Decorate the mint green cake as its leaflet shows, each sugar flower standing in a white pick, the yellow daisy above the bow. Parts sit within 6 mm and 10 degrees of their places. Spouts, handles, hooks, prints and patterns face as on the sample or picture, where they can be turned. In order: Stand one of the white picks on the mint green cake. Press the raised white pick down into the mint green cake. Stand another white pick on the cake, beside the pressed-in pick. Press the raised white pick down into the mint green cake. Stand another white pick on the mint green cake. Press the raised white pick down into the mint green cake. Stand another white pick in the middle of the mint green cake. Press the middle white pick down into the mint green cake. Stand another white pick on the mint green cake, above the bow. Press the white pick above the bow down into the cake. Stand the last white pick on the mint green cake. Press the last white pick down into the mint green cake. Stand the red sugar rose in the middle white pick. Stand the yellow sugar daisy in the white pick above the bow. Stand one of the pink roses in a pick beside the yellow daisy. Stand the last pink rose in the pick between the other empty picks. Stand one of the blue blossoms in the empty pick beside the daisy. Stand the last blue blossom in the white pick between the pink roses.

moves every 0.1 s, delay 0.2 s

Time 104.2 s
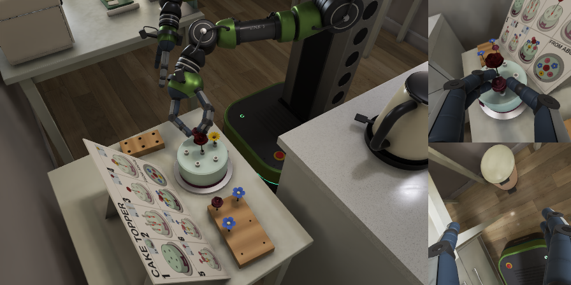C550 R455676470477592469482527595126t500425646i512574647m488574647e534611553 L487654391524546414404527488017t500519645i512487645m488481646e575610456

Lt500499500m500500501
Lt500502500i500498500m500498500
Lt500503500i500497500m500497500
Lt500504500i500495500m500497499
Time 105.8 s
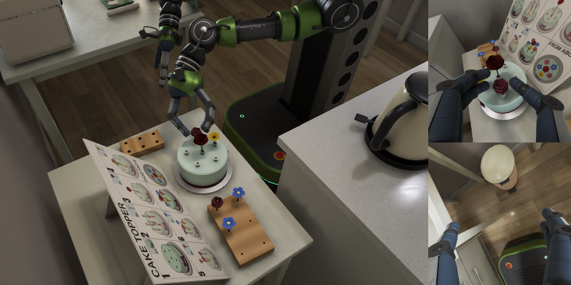C550 R455676470477592469482527595126t500425646i512574647m488574647e534611553 L487653390524546414404527488030t500524645i512477646m488477647e575610456

hold
R501497500 L500497500
R501491500e499492500 L500491500e499492500
R501483500e499483500 L501482500e499483500
R500474500e500475500 L501473500e500475500
R501467501e500473500 L501467500e500473500
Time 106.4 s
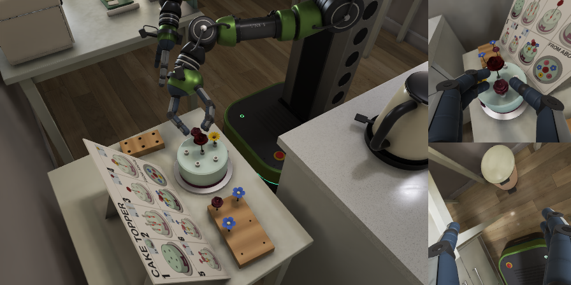C550 R455673470477592469482527595126t500425646i512574647m488574647e534609553 L487650390524546414404527488030t500524645i512477646m488477647e575608456

R501467501e500473500 L501467500e500473500
R501470501e500473500 L501470500e500473500
R500473500e499473499 L501473501e499473500
R500474500e499473499 L501475501e499473500
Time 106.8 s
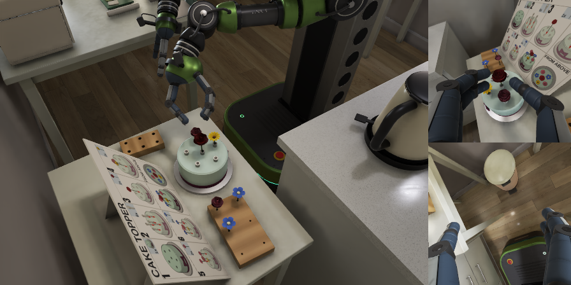C550 R455663471477592469482527595126t500425646i512574647m488574647e534600554 L487640390524546414404527488030t500524645i512477646m488477647e575599456

R500479500e498473499 L501480501e498473500
hold
L500494500
hold
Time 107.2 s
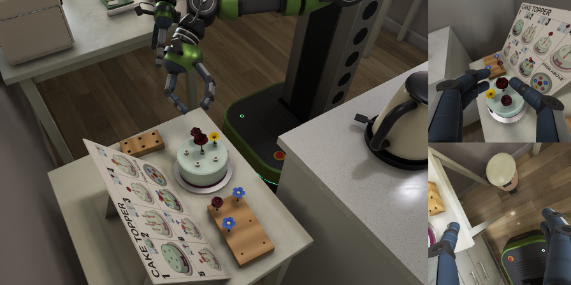C550 R455656470476592469482527595126t500425646i512574647m488574647e534592553 L487633391524546414404527488030t500524645i512477646m488477647e575590456

hold
L501499500
hold
Lt500502500i500498500m500499500
L502499497503498501500m500498500
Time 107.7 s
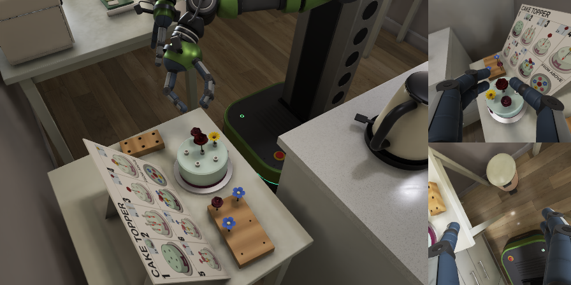C550 R455656470477592469482527595126t500425646i512574647m488574647e534591553 L487632390524546414404527488030t500524645i512477646m488477647e575590456

L504499491509494503500
L505500483514491504500
L507503478516489506500
L508507474517489507500
L509510473517488507500
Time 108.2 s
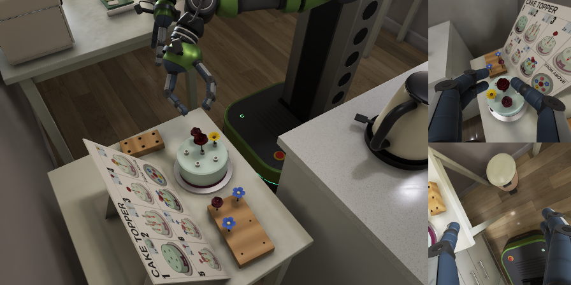C550 R455656470477592469482527595126t500425646i512574647m488574647e534591553 L488633387527555421405525484034t500526645i512475646m488475647e573590454

L509511472517488508500
L509512472517488508500
L510513471517488509500
L510513471517488510500
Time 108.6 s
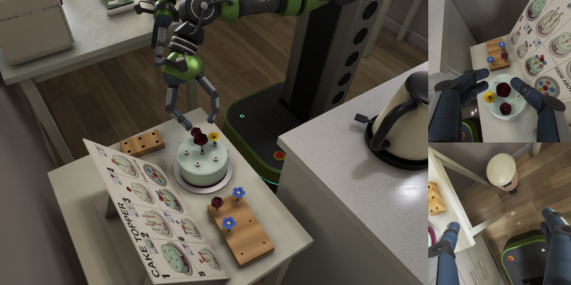C550 R455656470477592469482527595126t500425646i512574647m488574647e534591553 L491637379532571438405521476034t500526645i512475646m488475647e570589449

L510513470516488511500
L510514471516489511500
L510514471515489511500
L511515471515488512500
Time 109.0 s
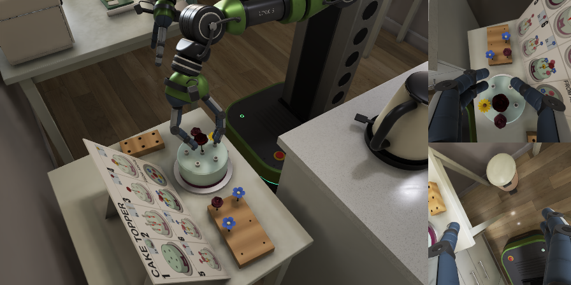C550 R455656470477592469482527595126t500425646i512574647m488574647e534591553 L494642369530585457407516466034t500526645i512475646m488475647e567587443

L511515471514488513500
L511515471514488513500
L511515472513488513500
L510516473513488514500
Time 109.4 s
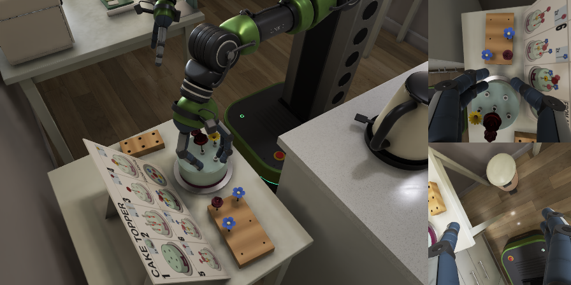C550 R455656470477592469482527595126t500425646i512574647m488574647e534591553 L497648360522595476411510456034t500526645i512475646m488475647e566585436

L509516476512489513500
L508515480510490512500
L506511486507493509500
L504506493504496506500
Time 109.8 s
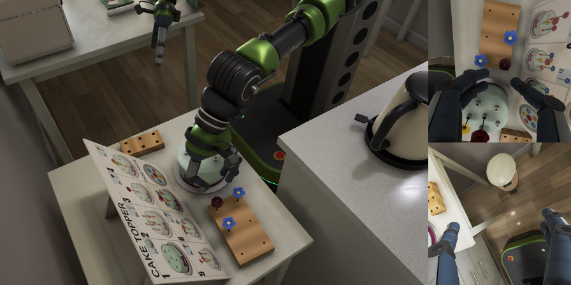C550 R455656470477592469482527595126t500425646i512574647m488574647e534591553 L500653352509599493416504445034t500526645i512475646m488475647e566583429

hold
hold
hold
hold
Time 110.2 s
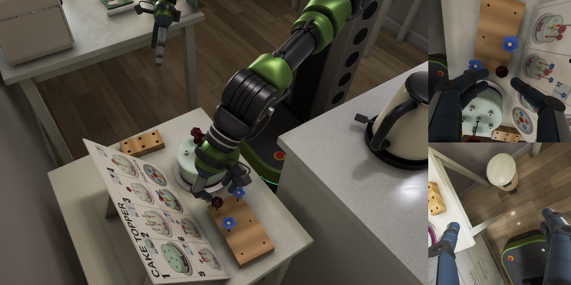C550 R455656470476592469482527595126t500425646i512574647m488574647e534591553 L501656349503600498419501442034t500526645i512475646m488475647e566583427

hold
L501506497
L501512494
L501517494
L501519496
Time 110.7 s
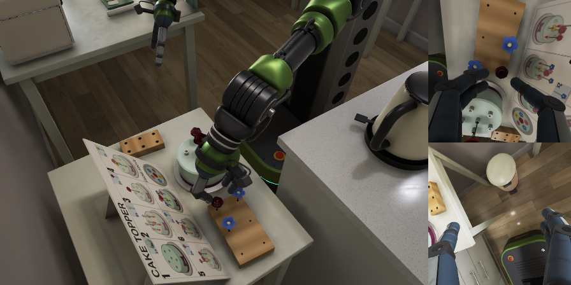C550 R455656470476592469482527595126t500425646i512574647m488574647e534591553 L501658348503600498419501442034t500526645i512475646m488475647e566582426

L501518498
L501515499
L501509501
hold
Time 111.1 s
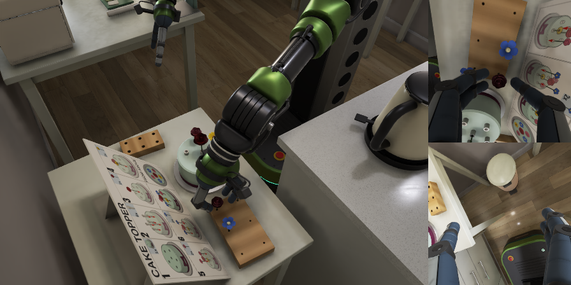C550 R455656470476592469482527595126t500425646i512574647m488574647e534591553 L501664346503600498419501442034t500526645i512475646m488475647e564580423

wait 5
L500499501
hold
hold
Lt500496500i500504500m500505500
hold
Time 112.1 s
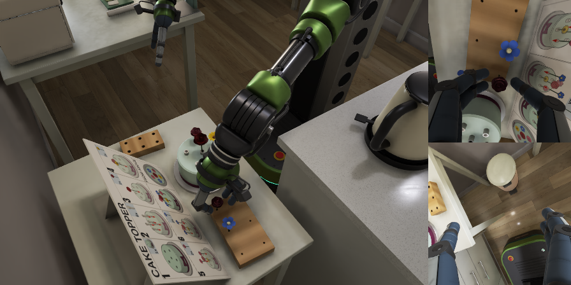C550 R455656470476592469482527595126t500425646i512574647m488574647e534591553 L501665347503600498419501442034t500526645i512475646m488475647e564580423

Li500504500m500505500
Lt500496500i500504500m500505500
Lt500496500i500504500m500504500
Lt500496500i500504500
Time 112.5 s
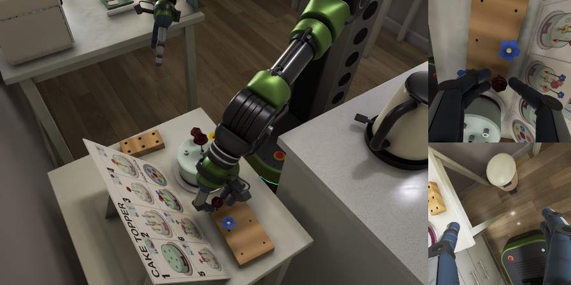C550 R455656470476592469482527595126t500425646i512574647m488574647e534591553 L501665347503600498419501442025t500522645i512479646m488480647e564580423

Lt500499500i500501500m500502499
Lt500496498i500502499m500505498
L500496501
L500491501t500495498i500503499m500506498
